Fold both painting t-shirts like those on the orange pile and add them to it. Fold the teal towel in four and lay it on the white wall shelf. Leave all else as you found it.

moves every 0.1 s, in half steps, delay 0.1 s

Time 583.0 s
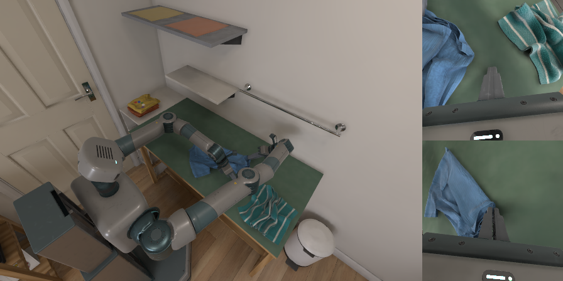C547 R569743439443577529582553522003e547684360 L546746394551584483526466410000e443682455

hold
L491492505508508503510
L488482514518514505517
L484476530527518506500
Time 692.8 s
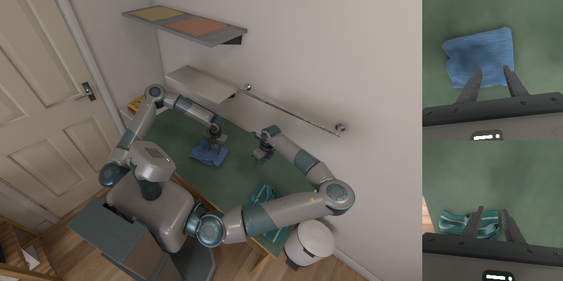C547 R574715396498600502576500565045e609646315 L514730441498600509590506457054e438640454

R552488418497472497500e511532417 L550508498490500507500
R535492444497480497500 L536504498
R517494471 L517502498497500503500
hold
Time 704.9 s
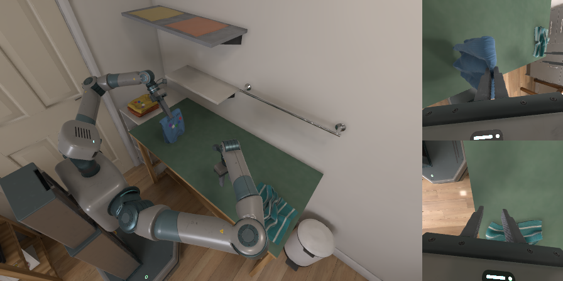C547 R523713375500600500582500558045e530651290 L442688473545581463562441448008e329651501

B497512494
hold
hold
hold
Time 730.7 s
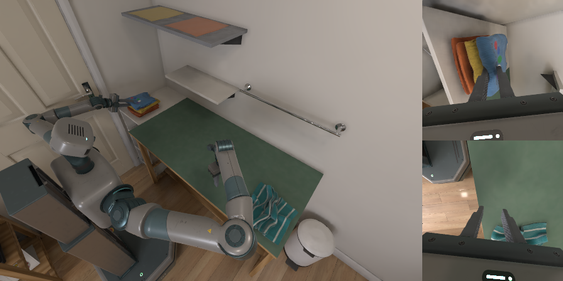C547 R519713375500600500583500556045e526651290 L351721557556547568530412536022e247690456

L483490478e490512480
L480490478e490516477
L481492476e490512477
L481492476e487506477
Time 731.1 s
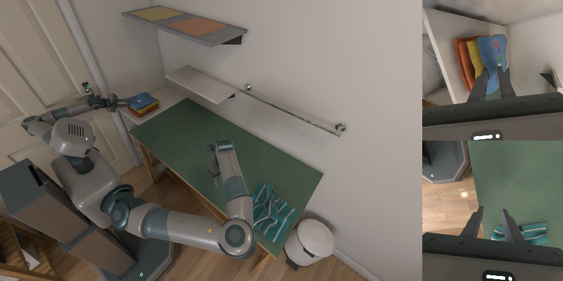C547 R519713375500600500583500556045e527650290 L348720553556547568530412536025e245692452

L482490471497500503500e488502478
L480484466494500505500
L481480464493500507500
L482482462491500508500
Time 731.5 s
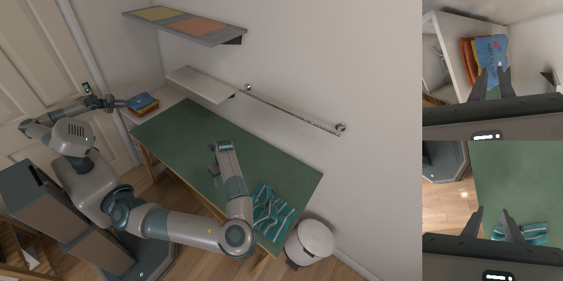C547 R519713375500600500583500556045e527650290 L345718549555549568531413538025e243692448

L487488474
hold
hold
hold
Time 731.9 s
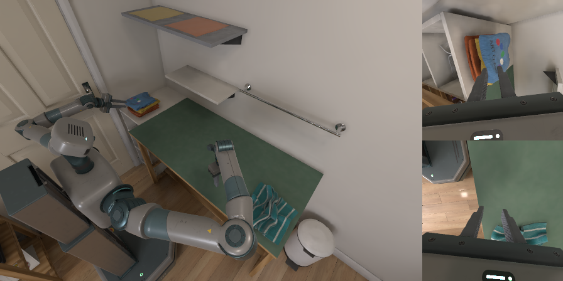C547 R519713375500600500583500556045e527650290 L343716545553553566534415541025e242692446

hold
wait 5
R497500500500490500500 L518490478493502507505
R496502504500482500500 L536484457485504513510
R494504505500474500500 L551476440481506520500
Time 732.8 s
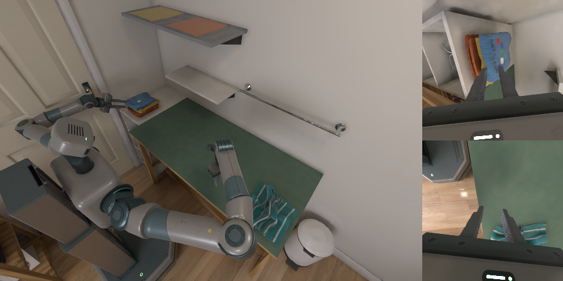C547 R519713375500600500580500560045e527650291 L345715542552557563537418543035e243691448

R493504507500472500500 L553476436478506523504e532474565
R493504507500472500500 L553474436478506523500
R493502507500474500500 L554474435479506522500
R493502507501482501500 L563482432481508520500
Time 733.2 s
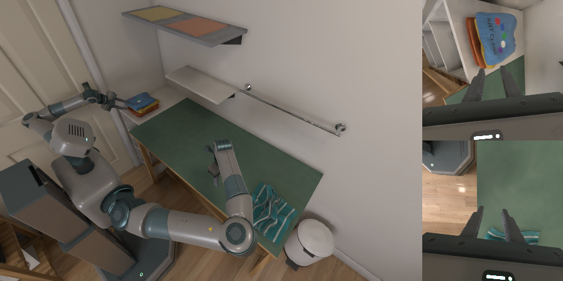C547 R518714377500600500569500572045e527651292 L354711531546571553549430552039e249686460

R493502507 L573492426482512519500
R493504507 L579500423484512518500
R491504508501500501500 L582500423485514516503
R491504508503500503500 L580502425485512516500
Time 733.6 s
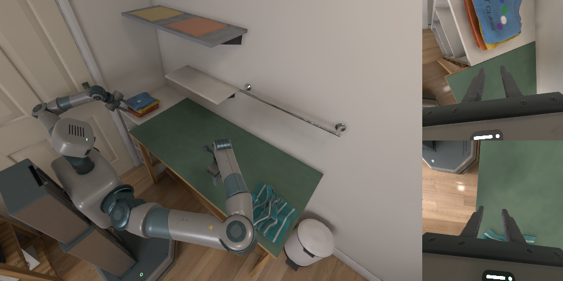C547 R517714378500600500566500575045e528651294 L367711519541581543559441555042e260679473

R491504508 L582500423485512516500e589452578
R493504507503500503500 L580502422484512518500
R493504507 L580500425484514518500
R493504507503500503500 L579500423484514518500
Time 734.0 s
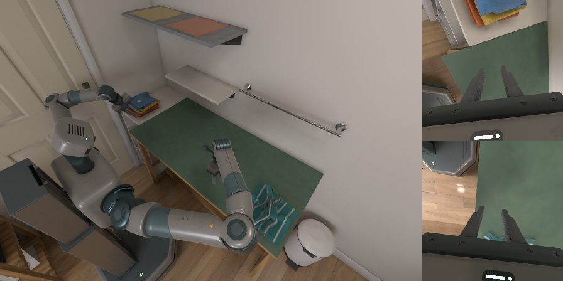C547 R515715380498600502566500575045e528651294 L382711506535588532569453555042e276671487

R491502508 L579500423485514516503
R491502508504500502500 L579500423485512516500
R491502508 L580500422485512516500e623450550
R490504509503500503500 L583504422485514513500
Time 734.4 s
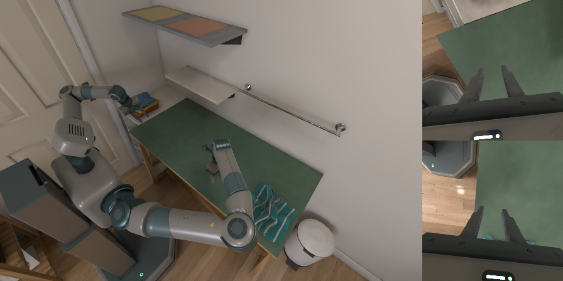C547 R514716382497600503566499575045e528651295 L396712493527594522577465553045e296663497

R491504511 L586508419485516511500
R491506511 L586512419485516511500
R491504511501500501500 L588514418485516511500
R491504511 L586514417485516511500e629478518
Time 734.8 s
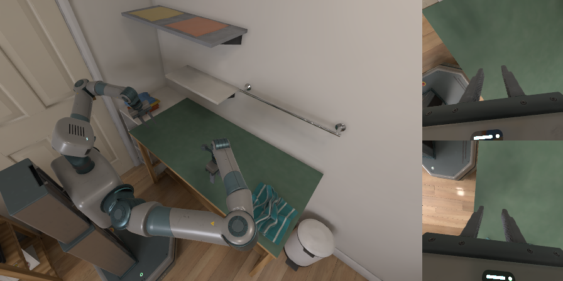C547 R513717384496600504566500575045e529651297 L411714479522597511584476548045e318658503

R491504511504500502500e501494510 L586512417484516509500e625482511
R489504512 L586512419485516508500e627486504
R488504511503500503500 L586512419485516508500e625494501
R489504512 L586514419485516508500e626498494
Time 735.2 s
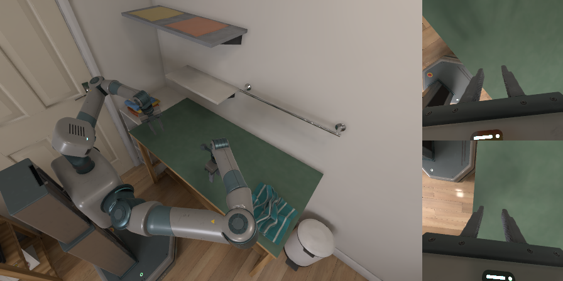C547 R511718386495600505566500575045e529650298 L426716465516599501590485542045e340654504

R489504512 L586512419484516509500
R489504512501500501500 L586512417484516509500
R488504511 L586512417485516508500
R489504512503500503500 L585512418485516508500
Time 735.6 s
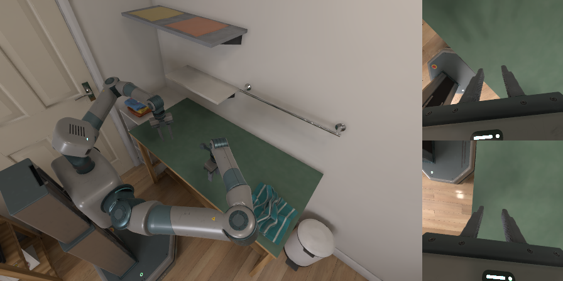C547 R510720388493600506566500575045e529650300 L442719451509599490594494534045e363655501

R491504511 L580510425485516508500
R493502507 L555508448
R494500503 L527504473
hold
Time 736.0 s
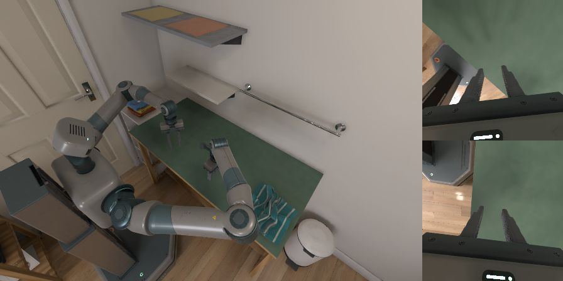C547 R509721389492599507566500575045e529651301 L453720441504599484596500527045e378658497

hold
L497498500
hold
hold
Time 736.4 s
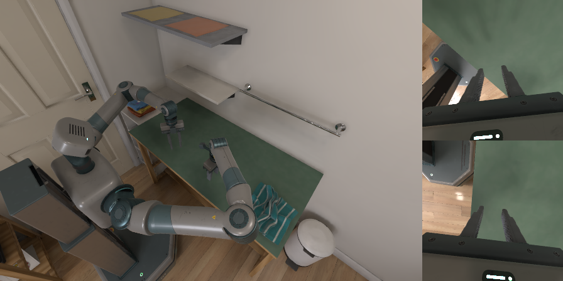C547 R509720390492599507566500575045e529651301 L453720441505599484596500527045e378658497

hold
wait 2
B500497500
B500491500
B500482500
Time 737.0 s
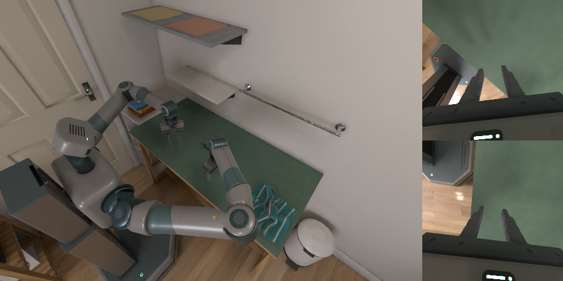C547 R510720389492600506566500575045e530651300 L454720440505598483596500528045e379658496

R502500496 B499473500
B499464500
B498456500
B498449501
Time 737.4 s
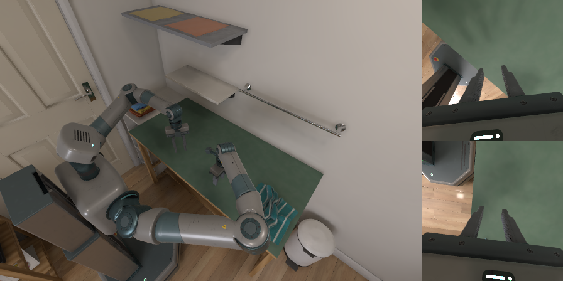C547 R520720379492600506566500575045e541651290 L464720430505598483596500528045e389658486

B498443501
B499437500
B498433500
B498431500
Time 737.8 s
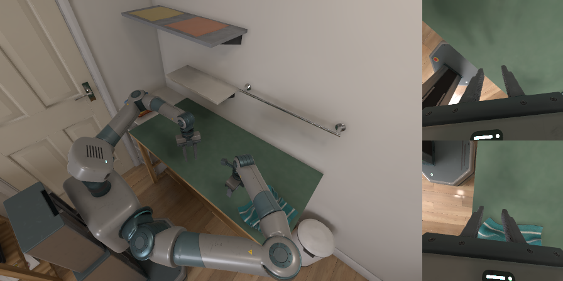C547 R540720361492599506566500575045e560651273 L483720412505598483596500528045e408658469

B498430501
B498429500
B498430500
B498433500
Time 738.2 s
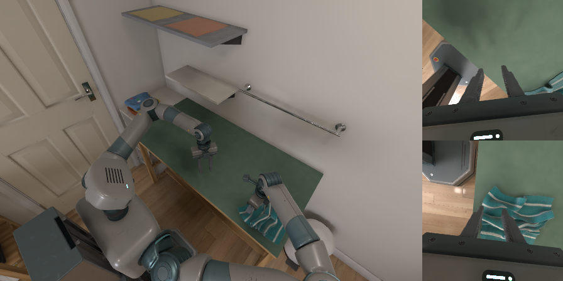C547 R562720340492599507566500575045e582651252 L505720392505599484596500528045e430658448

B498437501
B498441501
B498447500
B498454500
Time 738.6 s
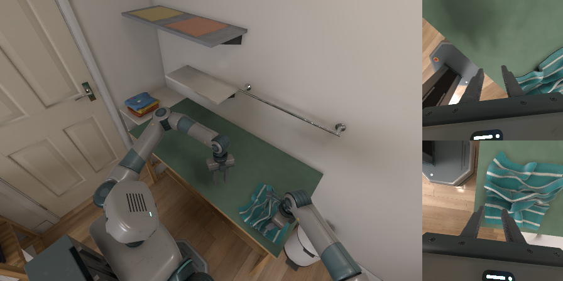C547 R580720323492599507566500575045e601651236 L524720374505599484596500528045e448658431

B499462500
B499471500
B500480500
L496498501 B500490500
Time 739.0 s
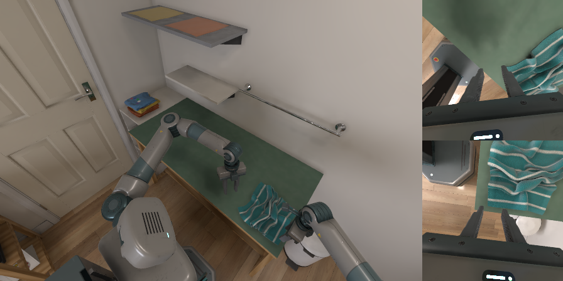C547 R590721314492599507566500575045e610651227 L533721365505599484596500528045e458658422

hold
hold
hold
hold
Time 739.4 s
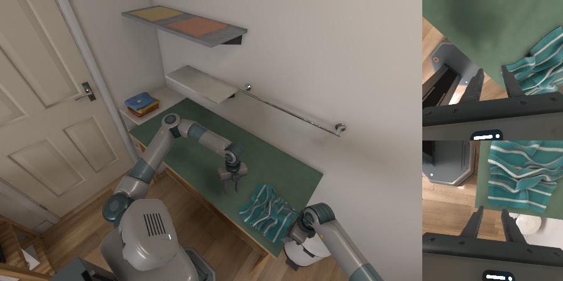C547 R590720314492599506566500575045e611651226 L533720365505598483596500528045e458658421

hold
R498510504 L513510491503502500500
R497522508499498499497 L526522484506502500500
R498532513 L538532476507504502500
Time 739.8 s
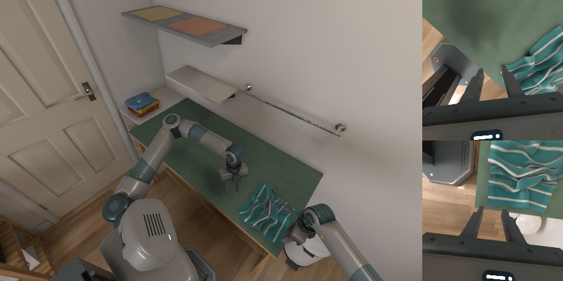C547 R590722314492600506566500575044e611651227 L536722364505599485596500527045e461658420

R499534511499496499500 L542534475508504503497
R498534513500498497500 L541534474508504503500
R498532513499498496500 L539534475510502502500
R498534513499498496500 L539534475508502500500
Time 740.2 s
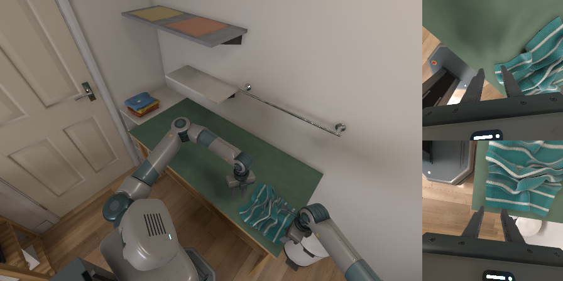C547 R590728317494600505564500577042e612653230 L543728359502599490597501525042e472660415

R497534511 L539534475508504500500
R497534508499498499500 L534532480
R496534504 L526528484
R496534504e504508513 L519526488
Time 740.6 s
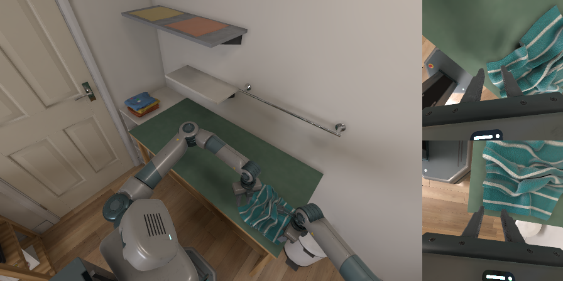C547 R590735318495600504563500577042e613655234 L550734356501600493597500523042e480662410

R494530503 L515526489
R496520501 L509518492
hold
R497502500
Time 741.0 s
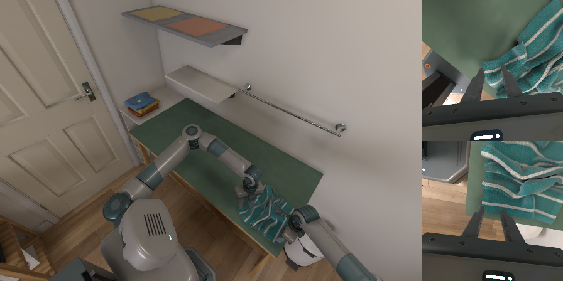C547 R590739319495600504563500577042e613656235 L552738354501600493597500523042e483665409

hold
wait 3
R496496501 L496498501
L494498503
hold
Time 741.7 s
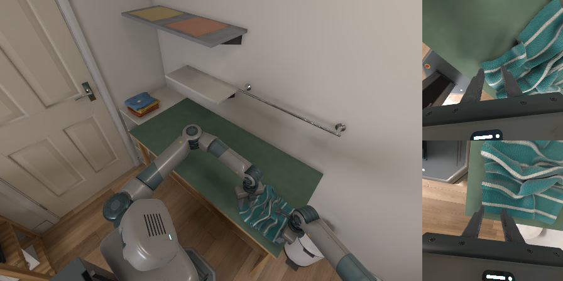C547 R590739319495600504563500577042e613656235 L552738355502600493597500523042e482665409

hold
hold
R499506501 L499508499
R499514501 L499516499
R496520501 L499524501
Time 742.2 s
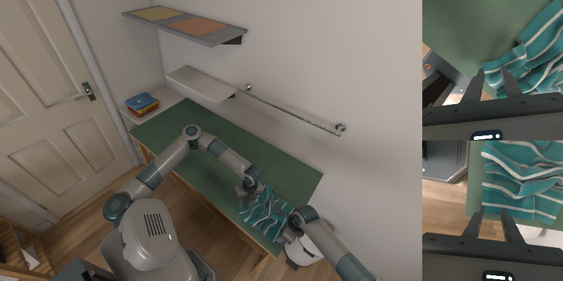C547 R590740319495600504563500577042e614656235 L552739355502600493597500523042e482665409

R496520501 L499524501
R496520501 L497526500
R497522500 L497526500
R497522500 L497526500
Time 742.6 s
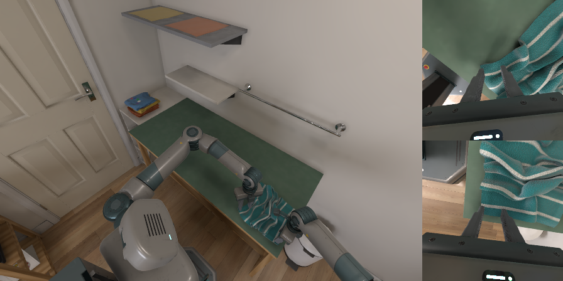C547 R589744319495600504563500577042e614658236 L552743355502600493597500523042e483668410

R499520501 L499524501e506512497
R499512501
L499506499500500500497
R497500500500500500497
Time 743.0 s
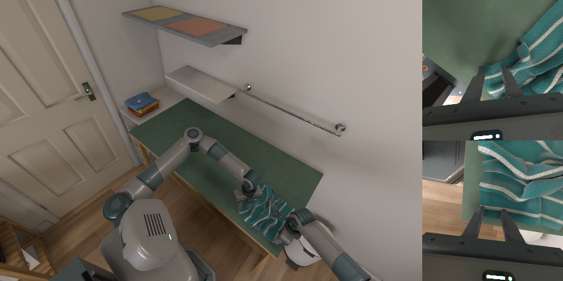C547 R589747319495600504563500577042e614659237 L552747355502600493597500523042e483669410

hold
L497502500
hold
hold
R497500500500500500497 L497502500500500500497
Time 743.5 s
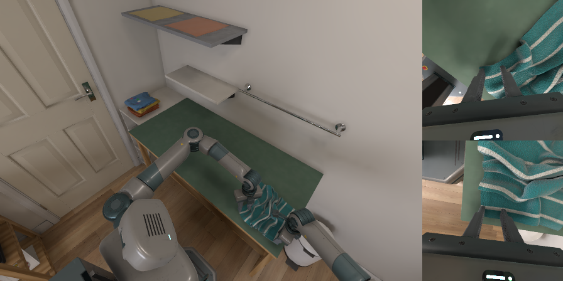C547 R589747319495600504563500577039e614660237 L552747355502600494597500523039e483669409

L497502500500500500496
hold
L497502500
R497500500500500500497 L497502500500500500497
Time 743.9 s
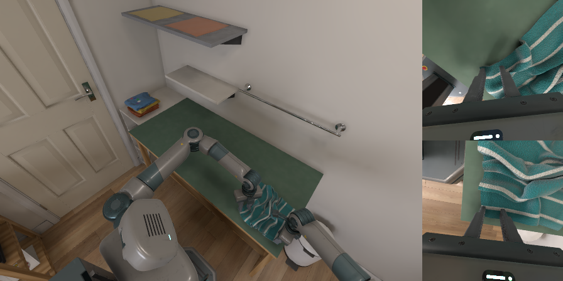C547 R589747319495600504563500577037e614660237 L552747355502600494597500523035e483669409

hold
hold
hold
R499502499500500500496 L497502500499500501497
hold
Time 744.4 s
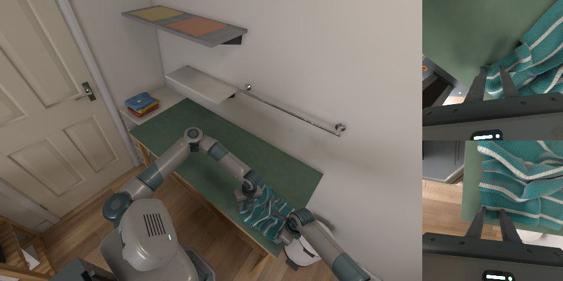C547 R589747319495600504563500577030e614660237 L552747355502600494597500523030e483669409

hold
hold
R497502500500500500496 L497504500500500500496
hold
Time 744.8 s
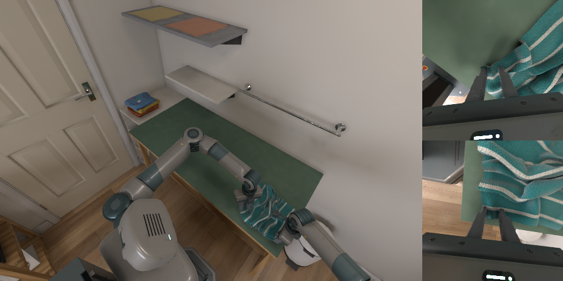C547 R590747319495600505563500577027e614660236 L552747355501600493597500523026e483669409

R497502500500500500496 L497502500500500500497
hold
R497502500500500500496 L497504500500500500495
hold
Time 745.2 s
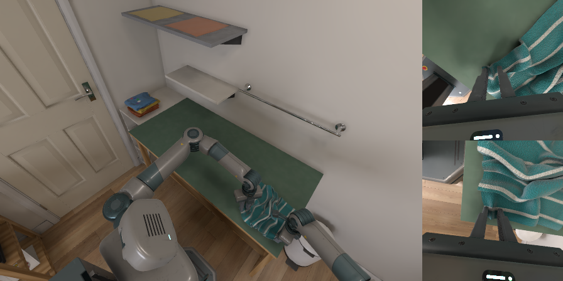C547 R589747319495600505563500577019e614660236 L552747355502600494597500523019e483669409

R499502499500500500497 L497504500500498500497
hold
hold
hold
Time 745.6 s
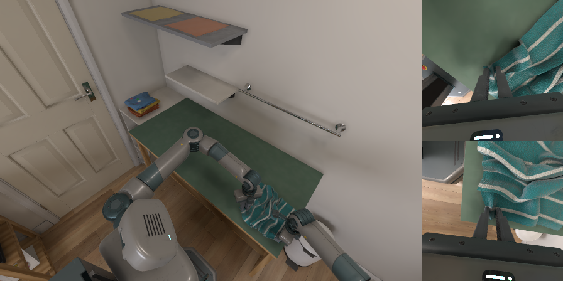C547 R590747319495600505563499577017e614660236 L552747355502600494597500524017e483669409

R497502500499500501495 L497504500499500501496
hold
hold
R496502498500500500500
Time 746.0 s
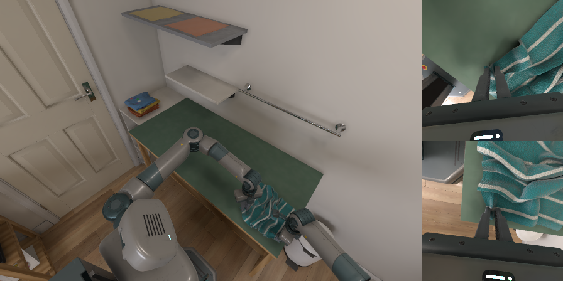C547 R590747319494600504563500577012e614660237 L552747355502600493597500524013e483669409

R496502498500500500494 L496504498500500500493
R497502497500500500494 L496504498500500500493
R499504499
hold
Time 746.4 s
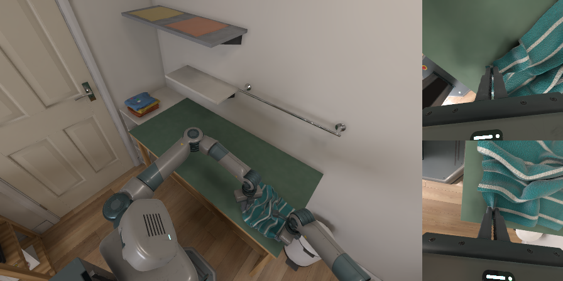C547 R589747319495600505563500577006e614660236 L552747355502600494597500524006e483669409

hold
R497502500500500500490 L497504500500500500490
hold
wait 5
R499484501 L493486507499494501500
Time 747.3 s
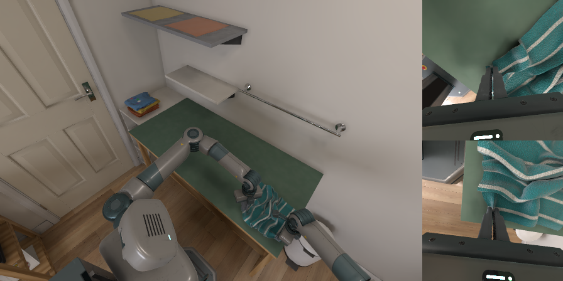C547 R589747319495600505563500577004e614660236 L552747355502600494597500524005e483669409

R498464504 L488466514499488501500
R498448507 L486450521500482500500
R497440508e494470505 L485442522500480500500
R498442513500500497500e494468511 L479442530503480497500
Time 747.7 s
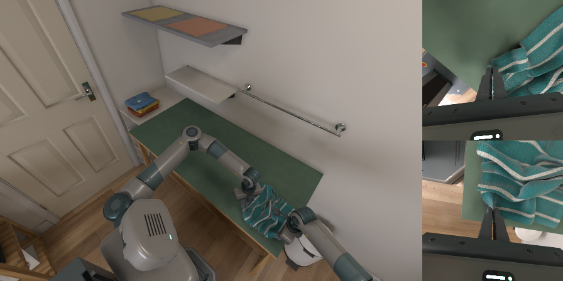C547 R590741320494600505563500577004e614657236 L551741357502600493595500531005e480665411

R500444518500502494500e493466517 L475444538504480499500
R500446521502502493500 L472446544506480497500
R500446524503502492500 L472446547507480496500
R500446524503502492500 L469446547507482496500
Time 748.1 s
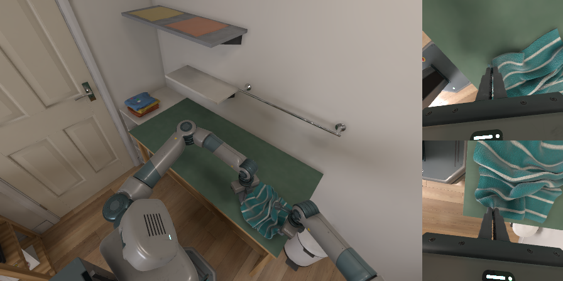C547 R590732323497600505564497577004e613651238 L547732364504600496591498542005e473659414

R502446523502504490500 L469446547509482498500
R502446523500504492500 L469448547509480498500
R502446523502502490500 L469448547507480496500
R500448524503502492500e489468524 L469448547507480496500
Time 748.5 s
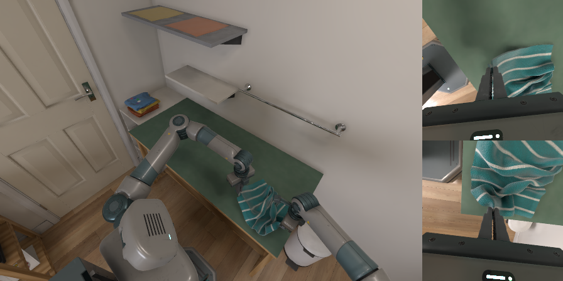C547 R591723327502600506565493576004e611646242 L543723372506600502585494552005e465652417

R499448523503502492500e488466519 L469446547507482496500
R496450520505502493500 L467450544507484496500
R493452519505502493500 L465452542507486496500e450468510
R491454517506502495500 L463454539506488495500e447470510
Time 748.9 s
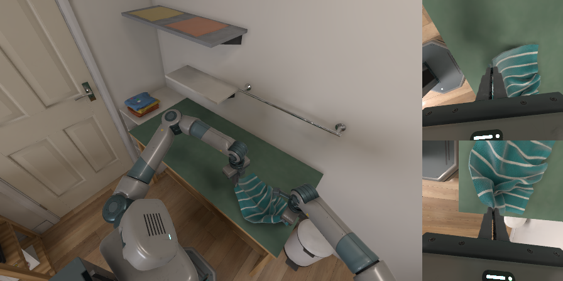C547 R591714331507599509565489575004e609641244 L537714380508599506579489560005e457647419

R489454518506500495500 L461454538506490495500
R489454515506500495500 L460456536506490495500
R491454517506500495500 L461456538506490495500
R491454517507500493500 L461456538506490495500
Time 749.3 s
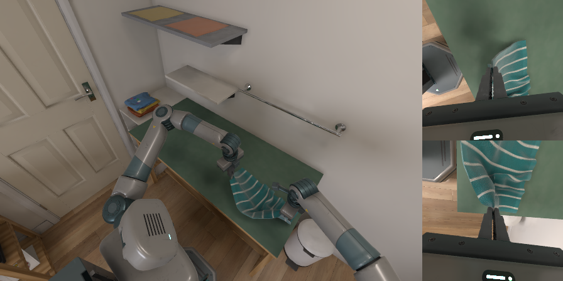C547 R589707334510599512565485574004e608637245 L531707386511599510575485564005e448642420

R491454517507500493500 L461454538505490493500
R489456515507500493500 L461454538505490493500
R489456515506500495500 L461456538506490495500
R491456517506500495500 L461456538506490495500
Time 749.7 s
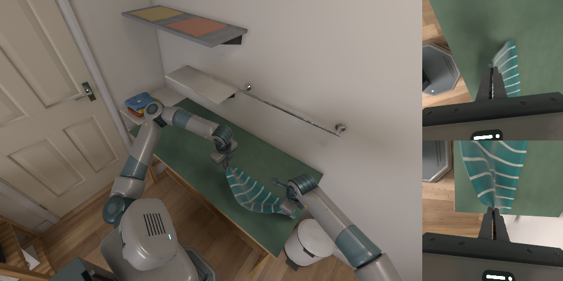C547 R588699337513598516565479574004e606633246 L525699393514598514571480568005e438639421

R489454515506500495500e485472511 L460456536506490495500
R485452511507500493500 L459452532507492493500
R478446506509500492500 L456448526509494492500
R474444502509500492500 L454444520509496492500
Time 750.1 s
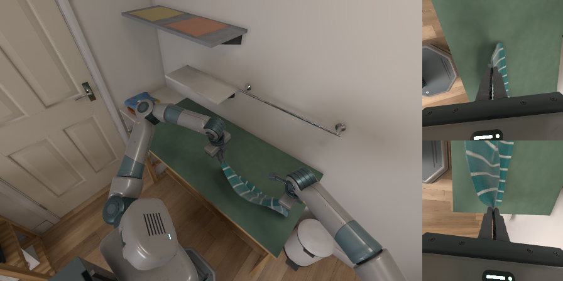C547 R586691340517597519564475573004e603628247 L518691399517597518566475570005e429637422

R475444499509500492500 L452444519509496492500e442478493
R476446500509500492500 L452444519509496492500
R476444500509500492500 L454444520509496492500
R476444500509500492500 L454444517509496492500
